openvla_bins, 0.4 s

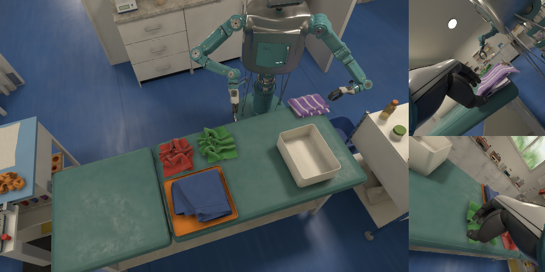R 196 -172 1772, 7 62 78, -8 78 -62, 27, tips 15 26 124, 21 68 125, 4 68 125. L 869 -256 1900, -61 58 54, 74 17 65, 36, tips 15 -21 124, 21 -72 126, 4 -72 126. Base. Camera 2253, -7 -54 -84

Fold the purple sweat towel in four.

128 128 128 128 128 128 73 128 128 128 128 128 128 128 128 128 109 106 157 125 118 135 119 128 128 128 128 128 128 128 128 128 128 128 128
